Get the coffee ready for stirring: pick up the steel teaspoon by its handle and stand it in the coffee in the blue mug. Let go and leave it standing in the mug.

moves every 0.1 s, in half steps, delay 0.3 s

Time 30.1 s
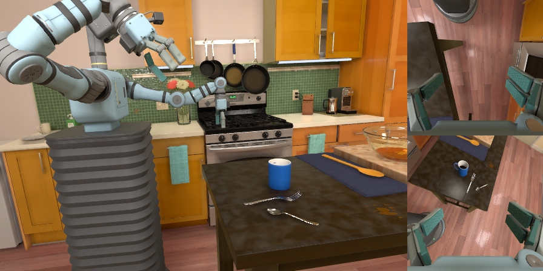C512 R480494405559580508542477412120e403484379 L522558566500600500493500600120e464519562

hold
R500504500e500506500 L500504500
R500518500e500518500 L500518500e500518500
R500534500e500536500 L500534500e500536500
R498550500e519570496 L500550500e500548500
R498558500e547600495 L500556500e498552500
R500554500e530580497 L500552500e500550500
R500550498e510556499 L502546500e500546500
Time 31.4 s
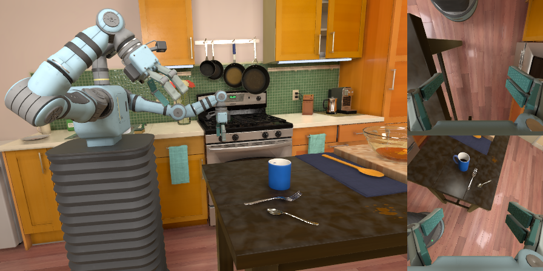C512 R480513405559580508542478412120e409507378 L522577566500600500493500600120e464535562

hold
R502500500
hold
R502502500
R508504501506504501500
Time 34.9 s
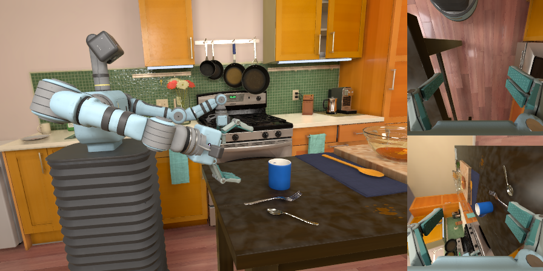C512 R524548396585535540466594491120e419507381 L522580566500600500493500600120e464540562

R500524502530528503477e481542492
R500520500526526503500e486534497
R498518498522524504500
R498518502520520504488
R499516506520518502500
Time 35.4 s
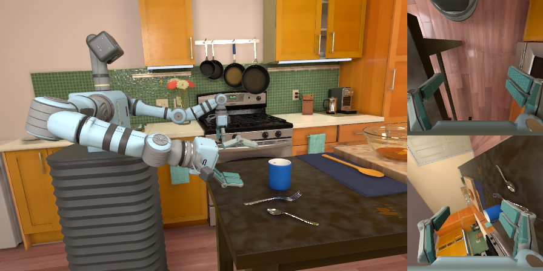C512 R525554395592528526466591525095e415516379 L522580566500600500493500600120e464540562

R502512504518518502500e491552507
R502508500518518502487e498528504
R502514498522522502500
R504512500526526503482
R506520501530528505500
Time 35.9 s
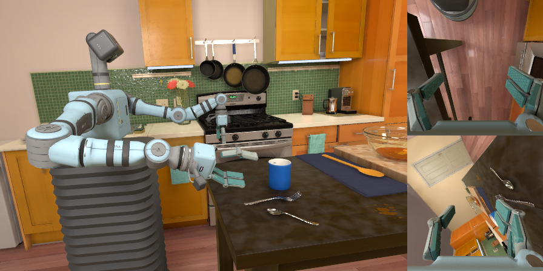C512 R525558396595527514470583546080e411532379 L522580566500600500493500600120e464539562

R508522501531526507483
R512522503531526507500
R514522501529526509483
R518520502529526509500
R522520500529524509483
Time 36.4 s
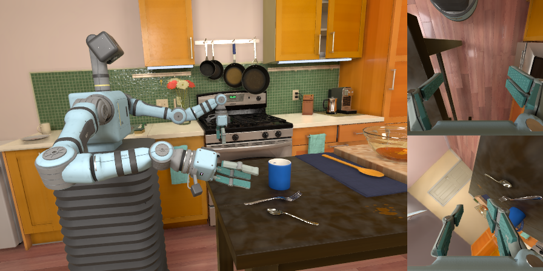C512 R526563396596529499480568571045e412546383 L522579566500600500493500600120e464540562

R524518500531524509500
R526520501531524511500
R526518503531526511500
R528518503529526511500
R528520503531526511500
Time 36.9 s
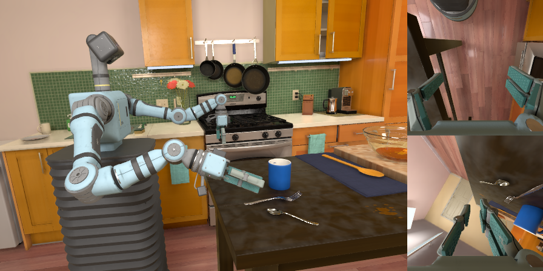C512 R532568396591539487494544590020e421561393 L522580566500600500493500600120e464540562

R528520503531524511500
R528520503529524511500
R528520505529524513500
R526520505529524513500
R526520505529526513500
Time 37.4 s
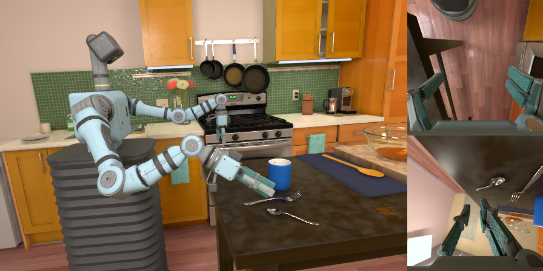C512 R539573397583553481511517598020e435567406 L522580566500600500493500600120e464540562

R528522503531526511500
R528524501531526511500
R524524500527524511500
R520524500523520510500
R514518499518516506500
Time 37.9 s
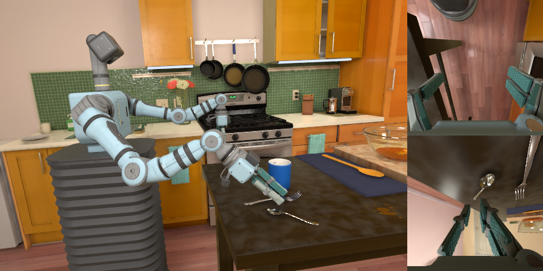C512 R547579398571567481532493594020e449563416 L522580566500600500493500600120e464540562

R508514501512512503500
R502506498506506503500
R500502498
hold
hold
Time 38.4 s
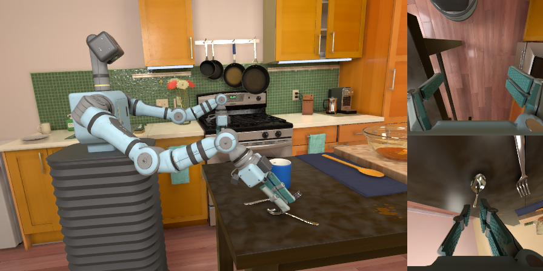C512 R551584399564575483546480586020e458557421 L522580566500600500493500600120e464540562

R512504499504504500500
R524508498508508503500
R528516501510510505500
R522524502512510505500
R512526501508508505500
R504520500504504502500
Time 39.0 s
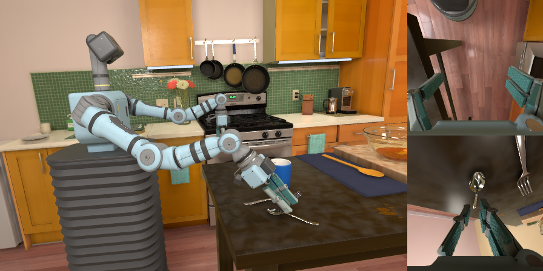C512 R554585398562577484549478584020e461553423 L522579566500600500493500600120e464540562

R500510500
hold
hold
R500502498500502500500
R502504498
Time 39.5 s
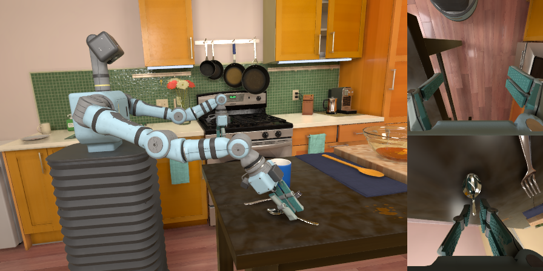C512 R557591399559579485554475580020e466545425 L522580566500600500493500600120e464540562

R502506500
R500508500500500498500
R500510500
R500500500
hold
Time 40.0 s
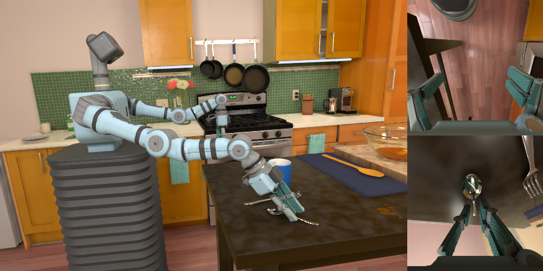C512 R557591398559579485555475580020e466544426 L522580566500600500493500600120e464540562

hold
hold
hold
hold
R500502500500500500480
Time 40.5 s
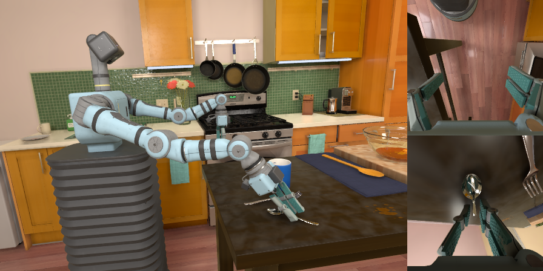C512 R557591398559579485554475580020e466545426 L522580566500600500493500600120e464540562

R500504500
hold
hold
hold
hold
hold
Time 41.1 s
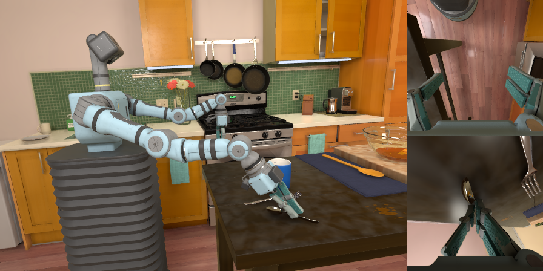C512 R557591399560579485554474580002e466545426 L522580566500600500493500600120e464540562

hold
R496490502500506502500
R491476509500512502500
R481464530500516500500
R467458553500518500500
R453462574500520500500
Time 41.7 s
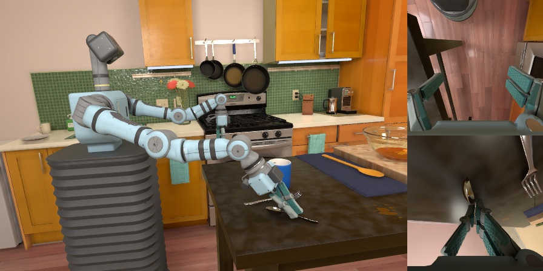C512 R557591399559579484556474579002e466546426 L522580566500600500493500600120e464540562

R445472585500520502500
R445486589500520502500
R445492591502520502500
R445500593502520502500
R442506595502520502500
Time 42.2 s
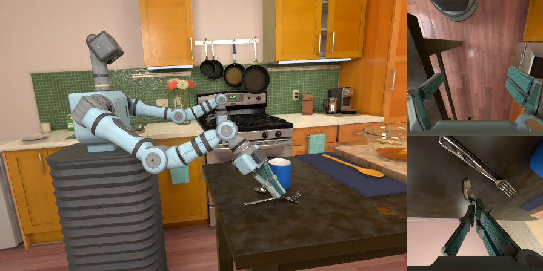C512 R548582413557578474567474570002e460560432 L522580566500600500493500600120e464540562

R443512593500520502500
R443520591500520502500
R450528579500520502500
R459534564502520502500
R472534543502518502500
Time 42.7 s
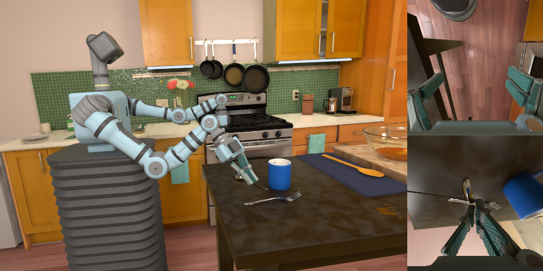C512 R533582436552578466578474557002e454571453 L522580566500600500493500600120e464540562

R484532524500514502500
R493524511500508502500
R496516504500506500524
R498506502
hold
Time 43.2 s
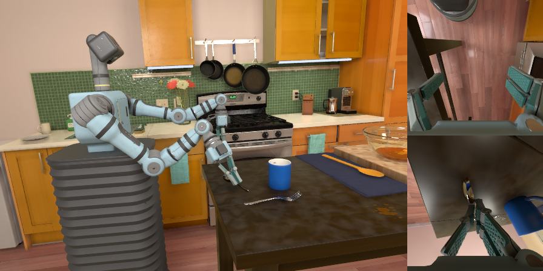C512 R524589451545579458586475544002e447574470 L522580566500600500493500600120e464540562

hold
hold
R500502498
hold
hold
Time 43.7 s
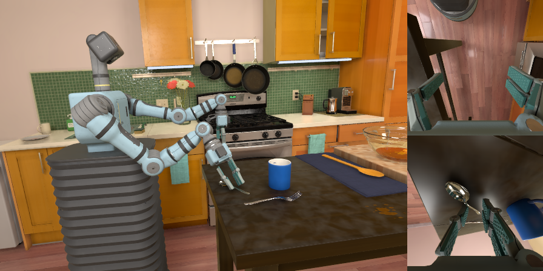C512 R524591451544579457587475542030e446575471 L522580566500600500493500600120e464540562

R503500492505494507500
R505498486511488513500
R510496483514484519500
R512496483516484524500
R512496485518482524500
R512498485518482522496
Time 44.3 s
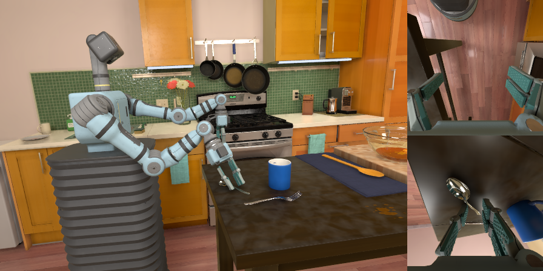C512 R524591450542582461587477544030e448574468 L522580566500600500493500600120e464540562

R512500485518482522500
R514502485518480524500
R514502485518480524500
R514502485518480524500
R514502485516482522500
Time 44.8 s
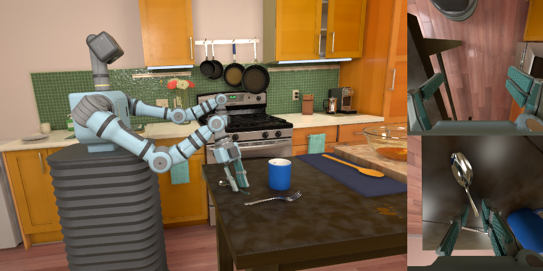C512 R527591446528594479583488555026e459566454 L522580566500600500493500600120e464540562

R512502485516482520500
R511500487514486518500
R507500493511490511500
R504498496506494505500
hold
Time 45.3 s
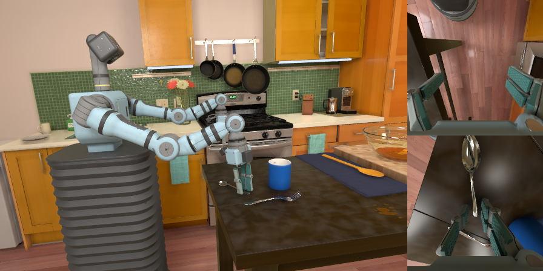C512 R531592442509600497574496567026e468551446 L522580566500600500493500600120e464540562

hold
hold
hold
R498502504
R497504506498500500500
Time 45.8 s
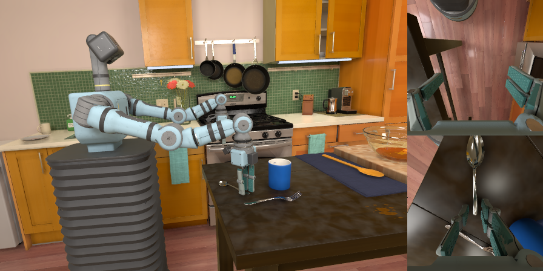C512 R532592441503600502571496571026e471543444 L522580566500600500493500600120e464540562

R497508506
R498510502
R500500500
hold
hold
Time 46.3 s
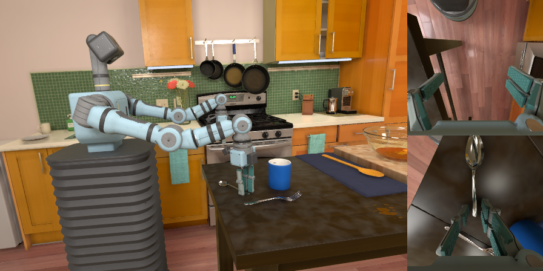C512 R531593442503600501571497571026e470545445 L522580566500600500493500600120e464540562

hold
hold
hold
R498504500500500500474
R498508500
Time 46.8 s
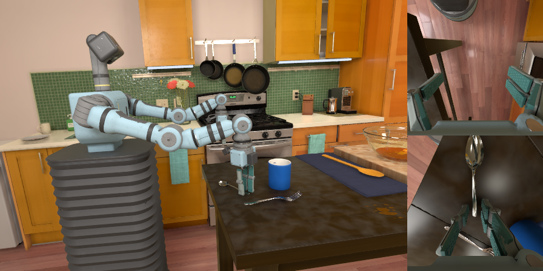C512 R532593442503600501571497571026e470545445 L522580566500600500493500600120e464540562

R500508502
hold
R502506502
hold
hold
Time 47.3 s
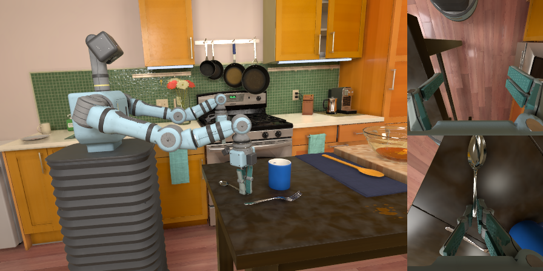C512 R531593442503600501571497571008e470545445 L521579566500600500493500600120e464540562

hold
R508492501502498496500
R518478498503492492500
R502502500500500500500
hold
R500508500
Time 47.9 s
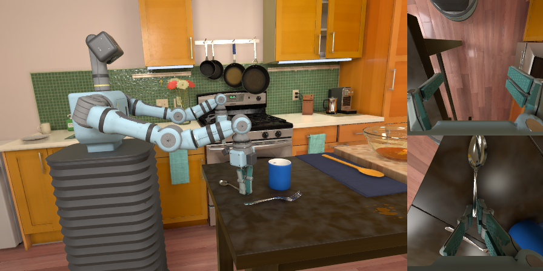C512 R531592442504600501571497571005e470545445 L521579566500600500493500600120e464540562

hold
hold
R508494499500498498500
R516478498497496492500
R529454495494492483500
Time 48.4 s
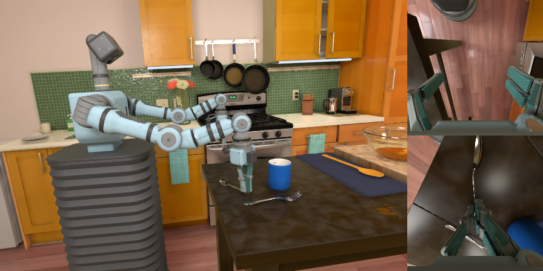C512 R531592442504600500571497571002e470545445 L521579566500600500493500600120e464540562

R535440493490488477500
R539438494488486475500
R526462497492492483500
R512484499497496492500
hold
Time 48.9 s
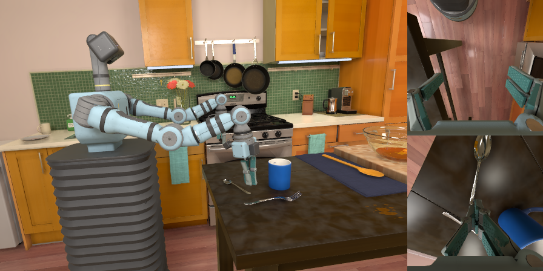C512 R537584441514599497566493575000e471544445 L522580566500600500493500600120e464540562

hold
R496508504502506504520
R489516509503512506500
R485526513507518511500
R484532515509522513500
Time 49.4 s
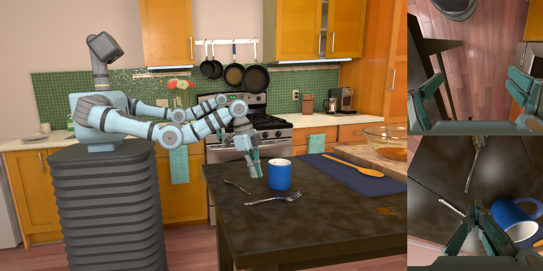C512 R540579440522597495562490578000e471543446 L522580566500600500493500600120e464540562

R487534511509524515500
R489536509509524513500
R493530505507518511500
R498524504505512507500
R498518502502506502500
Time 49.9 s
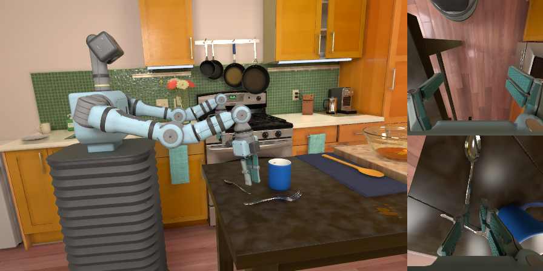C512 R537586443512599497575493566020e472541447 L522580566500600500493500600120e464540562

R500514500
R500508500
hold
R500498500
R498494500
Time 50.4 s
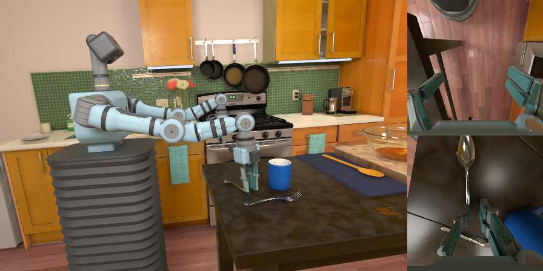C512 R536592444506600500581495558020e473538447 L522580566500600500493500600120e464540562

R494494497500500502500
R486496495499500506500
R482498494499500506500
R484500494499500506500
R490502497
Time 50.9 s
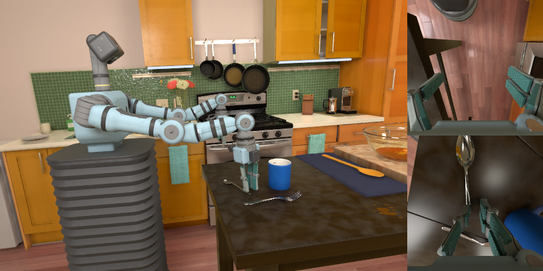C512 R536591444506600500581495558020e472539447 L522580566500600500493500600120e464540562

hold
hold
R498500500
hold
hold
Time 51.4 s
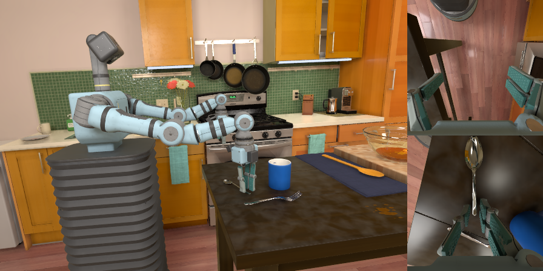C512 R533591443502600499582499558020e472540446 L522580566500600500493500600120e464540562

hold
R500502500
R500504500498498502500
R500508500
R500510500
R498512500
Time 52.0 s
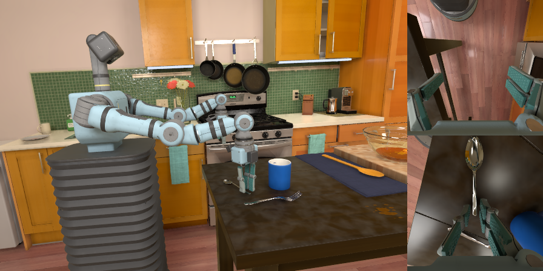C512 R533592443502600499582499558020e472540446 L522580566500600500493500600120e464540562

R500500500
hold
hold
R500500500
hold
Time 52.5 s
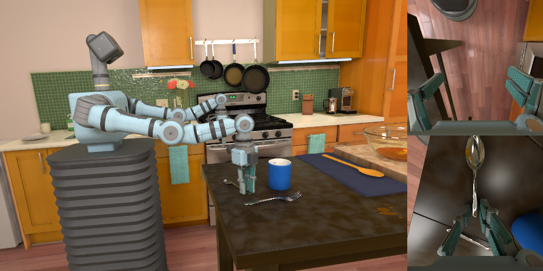C512 R533593443501600499581500559020e472539446 L521579566500600500493500600120e464540562

hold
R498500500500500500480
R498504500
R500508500
hold
hold
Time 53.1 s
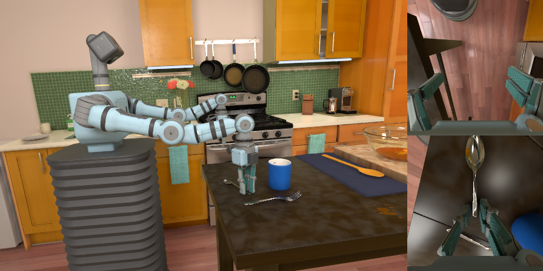C512 R533593443501600499581500559019e472540446 L522580566500600500493500600120e464540562

hold
hold
hold
R508494499500498496500
R517478496499494492500
R529456493495490485500
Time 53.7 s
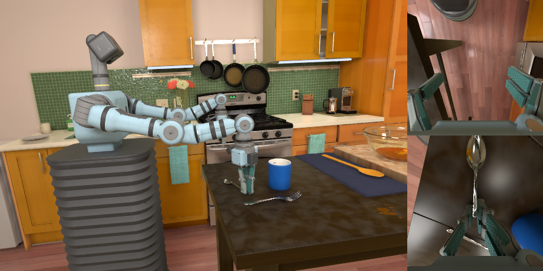C512 R533593443501600498581500559008e472539447 L521579566500600500493500600120e464540562

R535438489492488479500
R541432490488484475500
R543432490487482473500
R543438492485482472500
R543444494485482470500
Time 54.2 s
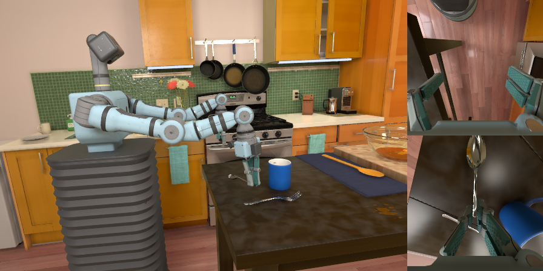C512 R539583441513599495576493565008e472539446 L522580566500600500493500600120e464540562

R540448498483482470500
R538448502483482470500
R536448506483482472500
R533450509485482472500
R533450513483482472500
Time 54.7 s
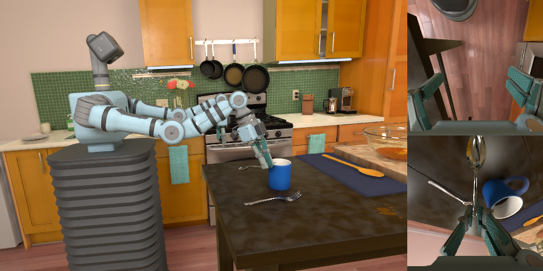C512 R550568440539591486561486578008e472539448 L522580566500600500493500600120e464540562

R533450515483482470500
R531450515481484472500
R529452515481484472500
R530454517481484472500
R530456517481484472500
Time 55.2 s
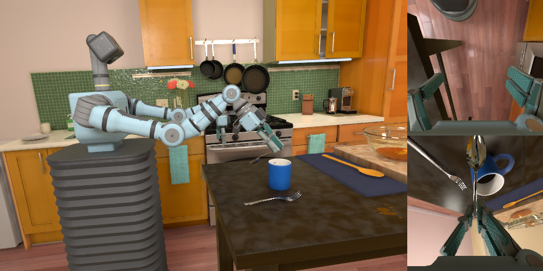C512 R559555442563576482544485589008e471542451 L522580566500600500493500600120e464540562

R532466517483484472500
R534472517483484472500
R533480515483486472500
R529486513484488476500
R521492510488490481500
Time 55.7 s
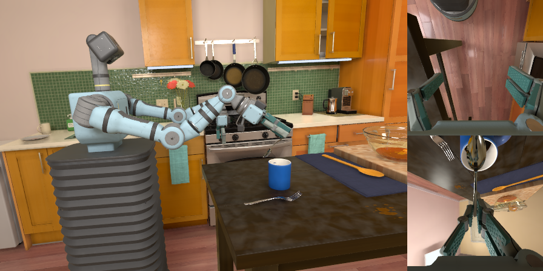C512 R567544447581555481528492596008e470545455 L522580566500600500493500600120e464540562

R515494508491492485500
R508498505495496491500
hold
hold
hold
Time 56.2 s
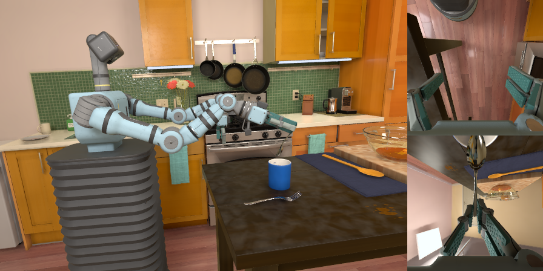C512 R573541450591538483519500598008e469549456 L522580566500600500493500600120e464540562

R498514500
R496532498
R494552497
R490564497
R488568497
R488568495
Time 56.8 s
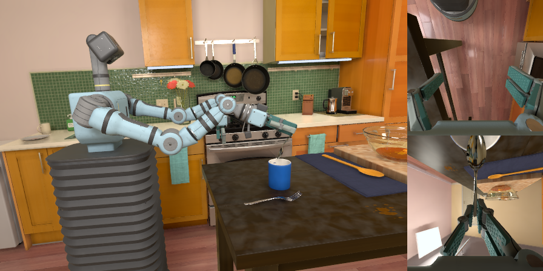C512 R573544450591538483519500598008e468551456 L522580566500600500493500600120e464540562

R488562497
R490550497
R492538497
R494526497
R496516500
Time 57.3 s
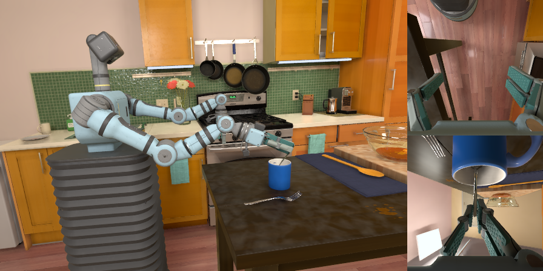C512 R570561449591538483519500598008e462561455 L522580566500600500493500600120e464540562

R498508500500500500510
hold
hold
hold
hold
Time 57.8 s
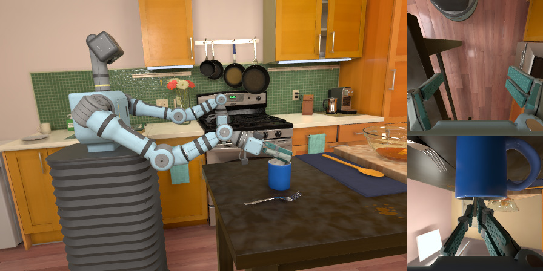C512 R569568448591538483519500598008e460565455 L522580566500600500493500600120e464540562

hold
R494494501
R488486503
R480474504
R471462505500500500527
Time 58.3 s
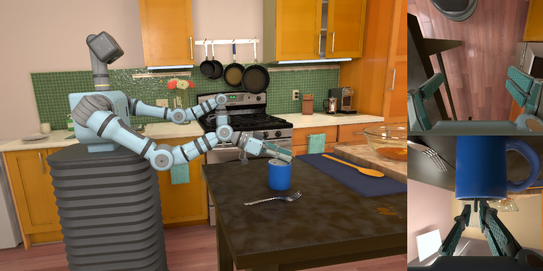C512 R569568448591538483519500598018e460565455 L522580566500600500493500600120e464540562

R463454506
R459448508500500500540
R459446510500500500540
R461448508500502500540
R469460505500502500540
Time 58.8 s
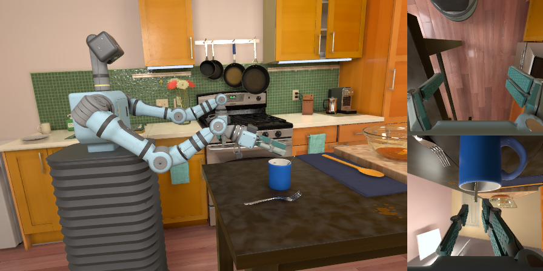C512 R563561449591538483519500598037e458567455 L522580566500600500493500600120e464540562

R478470504
R488484503
hold
hold
hold
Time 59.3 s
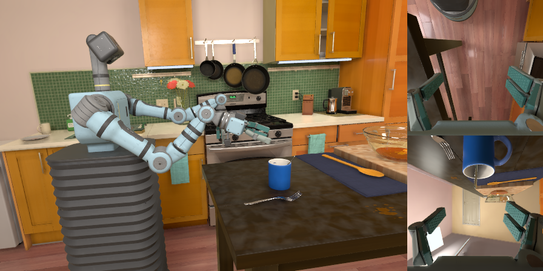C512 R554549451591538483519500598116e457568458 L522580566500600500493500600120e464540562

hold
hold
hold
hold
hold
